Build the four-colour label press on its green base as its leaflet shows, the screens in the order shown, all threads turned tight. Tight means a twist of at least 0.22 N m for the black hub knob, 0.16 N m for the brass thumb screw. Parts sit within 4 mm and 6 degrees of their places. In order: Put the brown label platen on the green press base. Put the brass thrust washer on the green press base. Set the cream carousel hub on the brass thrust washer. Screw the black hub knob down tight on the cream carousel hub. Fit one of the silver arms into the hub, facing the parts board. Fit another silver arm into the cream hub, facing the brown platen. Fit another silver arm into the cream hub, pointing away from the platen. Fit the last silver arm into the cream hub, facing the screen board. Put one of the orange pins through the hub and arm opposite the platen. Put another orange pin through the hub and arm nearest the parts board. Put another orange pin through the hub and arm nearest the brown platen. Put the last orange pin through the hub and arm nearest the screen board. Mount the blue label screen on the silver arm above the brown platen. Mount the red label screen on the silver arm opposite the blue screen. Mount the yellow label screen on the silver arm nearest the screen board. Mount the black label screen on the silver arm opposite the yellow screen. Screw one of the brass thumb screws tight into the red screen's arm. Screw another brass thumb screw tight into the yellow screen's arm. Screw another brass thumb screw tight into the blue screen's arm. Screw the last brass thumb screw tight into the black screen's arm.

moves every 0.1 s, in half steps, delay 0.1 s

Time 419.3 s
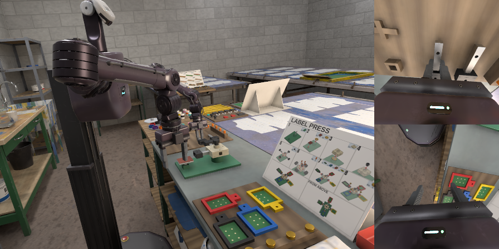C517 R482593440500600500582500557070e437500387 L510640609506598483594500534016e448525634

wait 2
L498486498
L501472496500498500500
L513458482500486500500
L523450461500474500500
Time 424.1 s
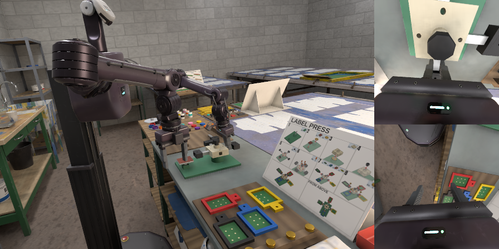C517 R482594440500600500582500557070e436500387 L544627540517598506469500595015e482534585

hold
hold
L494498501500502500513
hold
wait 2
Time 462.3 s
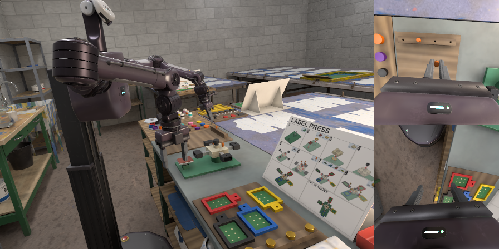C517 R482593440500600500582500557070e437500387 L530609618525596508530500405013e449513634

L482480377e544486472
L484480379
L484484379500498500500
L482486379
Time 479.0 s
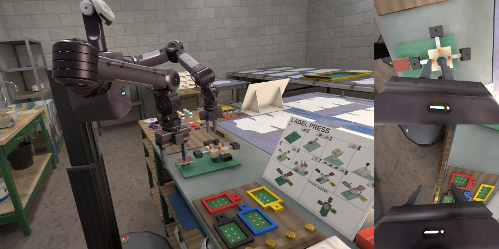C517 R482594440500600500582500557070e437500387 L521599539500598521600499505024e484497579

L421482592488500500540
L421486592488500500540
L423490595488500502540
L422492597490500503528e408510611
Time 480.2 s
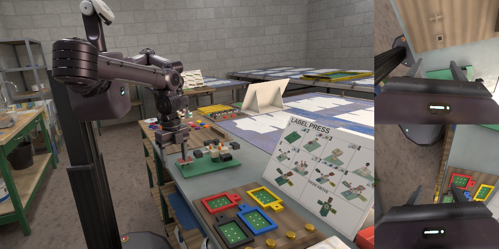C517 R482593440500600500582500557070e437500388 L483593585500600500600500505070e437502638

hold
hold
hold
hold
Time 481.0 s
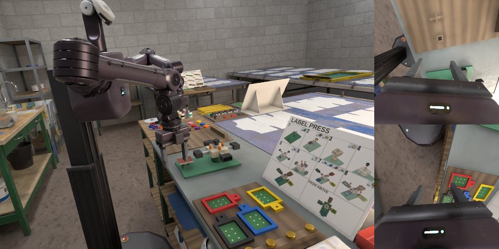C517 R483594441500600500581500558070e438500388 L482593586500600500600500506070e436502638

L496498497 B500491534
B500488544
B500485554
B500483562
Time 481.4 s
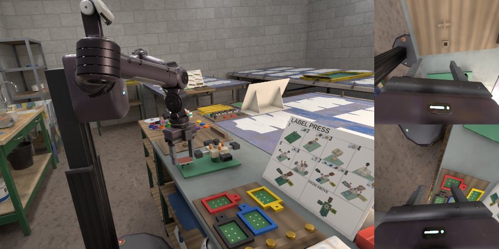C517 R490593447500600500574500567070e449500389 L473593590500600500599500517070e425502638

B500482568
B500481572
B500480574
B500479575
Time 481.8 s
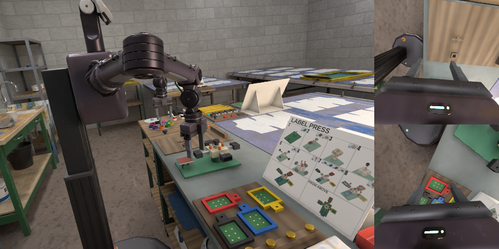C517 R502593460500600500558500581070e474500395 L455593597500600500593500538070e399502634

B500480575
B500481572
B500482567
B500483560
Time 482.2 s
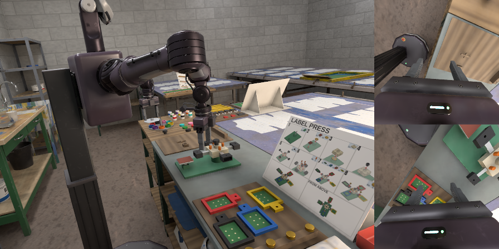C517 R512594477500600500539500592070e499500407 L435593600500600500582500558070e371502623

B500486552
B500489543
B500491532
B500494521
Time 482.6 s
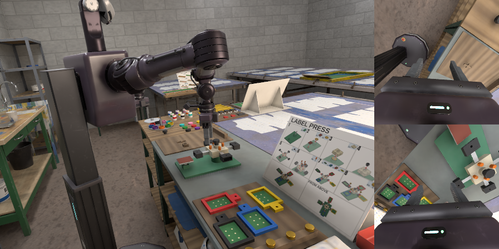C517 R516594491500600500523500597070e517500422 L421593599500600500571500570070e352502609

B500498510
hold
hold
hold
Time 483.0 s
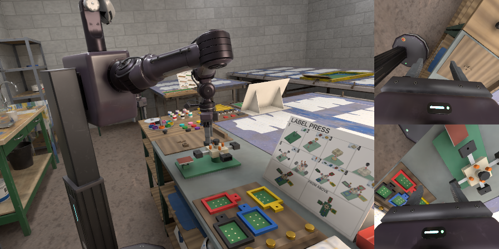C517 R516594492500600500521500598070e519500423 L419593599500600500570500571070e350502608

hold
R506502485500506500500
R514508470500512500500
R525524447500522500500e479548449
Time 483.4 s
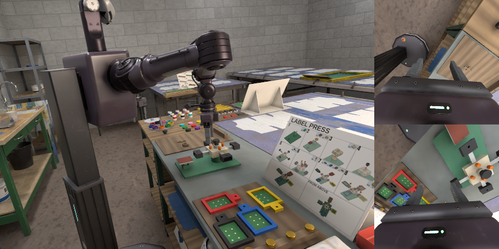C517 R517594490500600500525500597070e518501422 L419593599500600500570500571070e350502608

R536540426500532500460e465570429
R544552411500538500460e451566427
R549556406500540500460e446548436
R549558404500542500460e451532447
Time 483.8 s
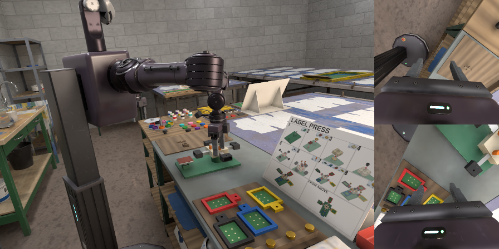C517 R526604474499600500548500588059e510514407 L419593599500600500570500571070e350502608

R549560404498542498467e459512462 Le506494501
R549558404498540498500
R549558404500542500500
R551556406500542498500
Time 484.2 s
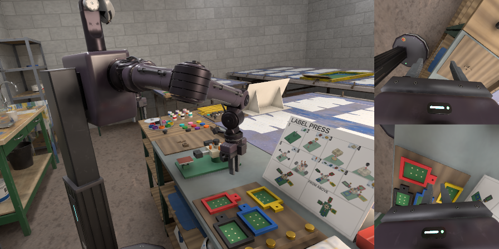C517 R539619450499600500576501565019e499519397 L419593599500600500570500571070e350501608

R549554406500542498500
R546548411500540498500
R541542419500534498500e515490510 Le502498500
R530528441500526498500
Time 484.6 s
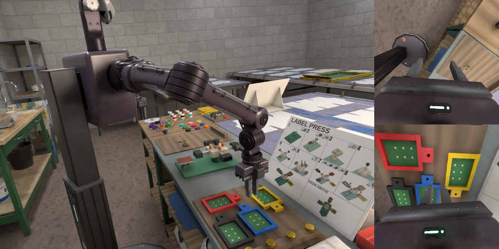C517 R549629432500600500591500542019e498518396 L419593599500600500570500571070e350501608

R517514466500516500500
R508502485500508498500
hold
hold
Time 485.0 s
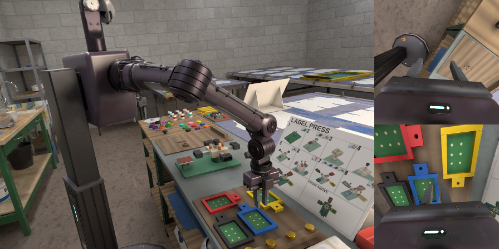C517 R552632425500600501595500532019e500517397 L419593599500600500570500571070e350501608

R498498502
R498500502
R497510504
R497522508500498500500
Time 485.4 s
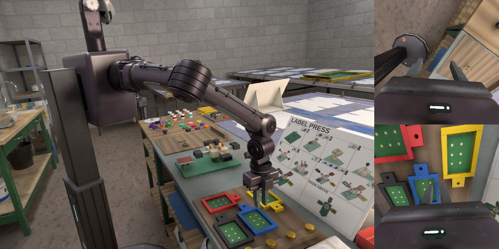C517 R552633425500600500595500532019e500517397 L419593599500600500570500571070e350501608

R495526505
R498526502
R498520500
R498514500
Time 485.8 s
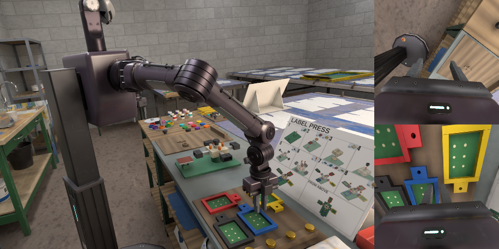C517 R552639426500600500594500533019e503518400 L419593599500600500570500571070e350501608

R496506499
R496500499
hold
R498498500500500500481
hold
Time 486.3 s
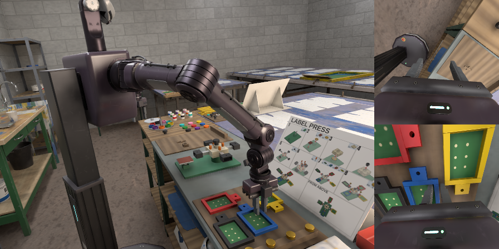C517 R552640426500600501594500533019e504518401 L419593599500600500570500571070e350501608

hold
hold
hold
hold
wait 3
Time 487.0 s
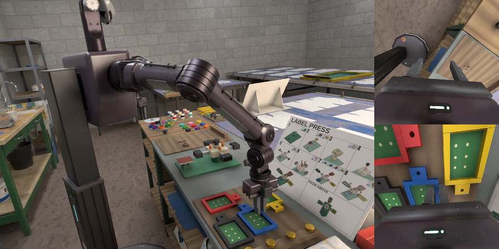C517 R552640426500600500594500533011e505518402 L419593599500600500570500571070e350501608

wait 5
R498498502
hold
hold
hold
R496484501
R496466501
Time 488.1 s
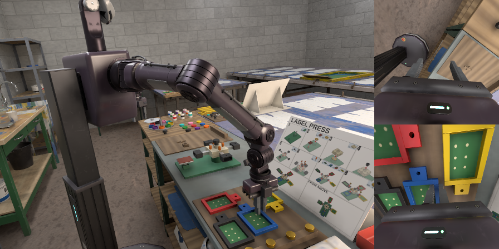C517 R552640426500600500594500533011e505518402 L419593599500600500570500571070e350501608

R496444501500502500500
R488426511500506500500
R469426536500520500500
R449434562500532502500
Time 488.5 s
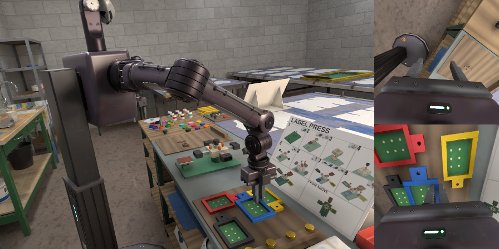C517 R550627428500600501596499529011e498517396 L419593599500600500570500571070e350501608

R437448578500540502500
R432460586500546500500
R428468587500548500500
R426474587500548502500
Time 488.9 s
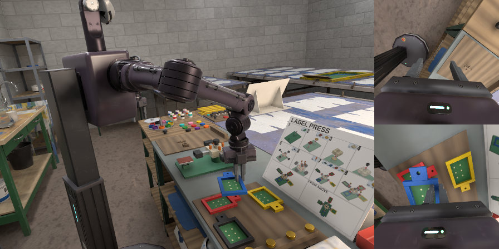C517 R537617446501600500600499497011e494516393 L419593599500600500570500571070e350501608

R427480589502550500500
R427484589502550500500
R425486591502550500500
R425490591500550500500
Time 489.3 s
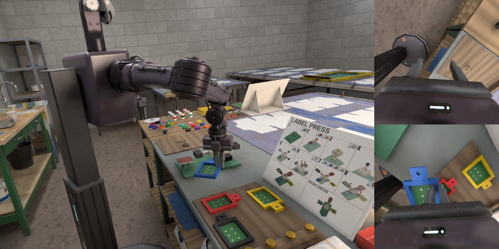C517 R519612468501600501590500456011e504516401 L419593599500600500570500571070e350501608

R427494591500550500500
R427498591502550502500e575502599
R425502589502550500500
R428506587500550500500
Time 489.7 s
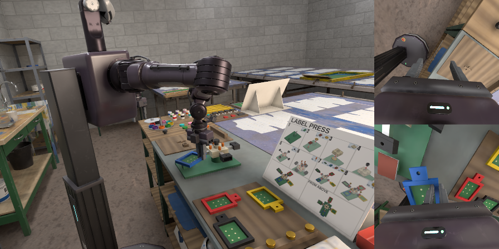C517 R505612486501600501571500429011e516517415 L419593599500600500570500571070e350501608

R425516589500550500500
R430526585500548500500
R440540571502540500500
R455550550502530500500
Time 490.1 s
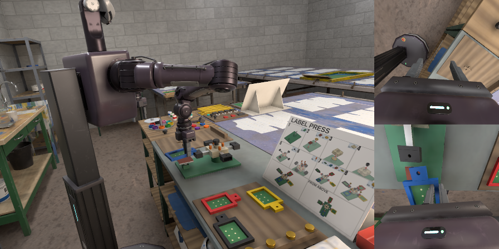C517 R488618507502600500538499408011e528524452 L419593600500600500570500571070e350501608

R476546525502516500500e498526548
R493534505
R500516498
R501504496
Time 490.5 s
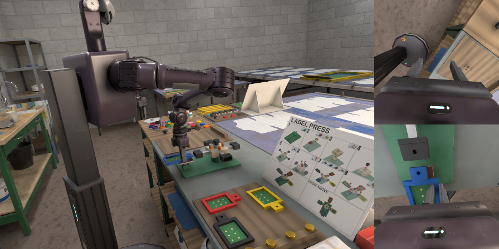C517 R485626511502600500531500405011e527528458 L419593599500600500570500571070e350501608

hold
hold
hold
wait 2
R501500496
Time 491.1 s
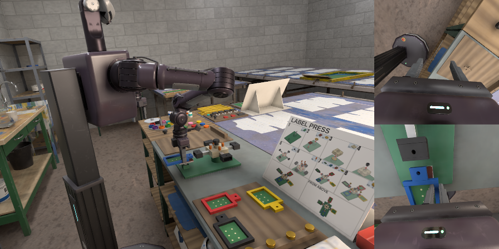C517 R485626511502600501532500405011e527528458 L419593599500600500570500571070e350501608

hold
hold
hold
R504498499500502500500
R508498499
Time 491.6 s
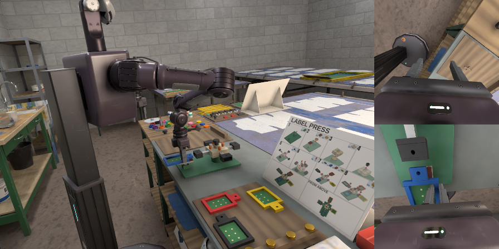C517 R485626511502600501532500405011e527528458 L419593599500600500570500571070e350501608

R510500499
R512500502
R518498504
R523498507
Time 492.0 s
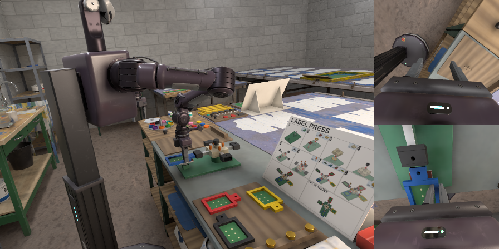C517 R488626511502600500531500405011e527528457 L419593599500600500570500571070e350501608

R525498507
R525498507
R520498505
R514498502
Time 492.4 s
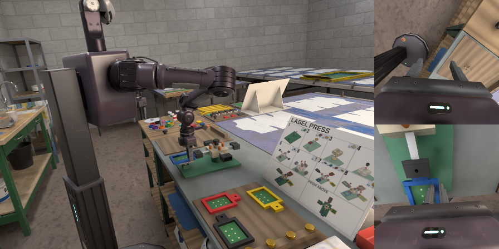C517 R494626513502600500531500405011e527527455 L419593599500600500570500571070e350501608

hold
hold
hold
R500500498500500498513
hold
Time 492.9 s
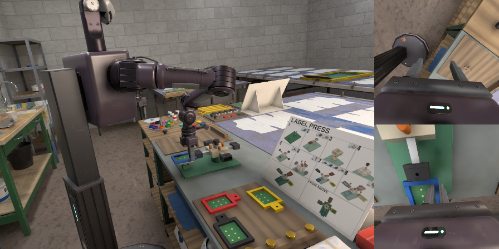C517 R495626513502600500531500405011e527526455 L419593599500600500570500571070e350501608

R500498498500500500500
hold
hold
R498500498
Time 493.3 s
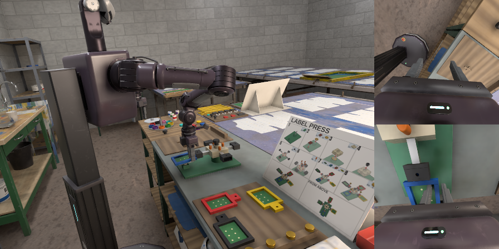C517 R495626513502600500531500405024e527526455 L419593599500600500570500571070e350501608

R498492498
R498480498
R504466488
R510452471500500502500
R523456447499500506500
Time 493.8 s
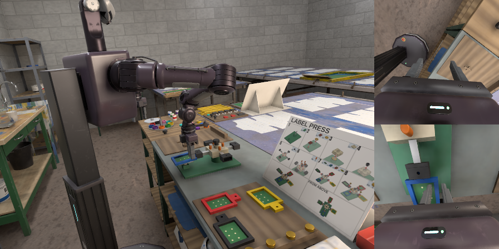C517 R496620512502600500531500405024e528523450 L419593599500600500570500571070e350501608

R535476418497498508500
R544496401497498510503
R546510395497500510500
R544522397497500510500
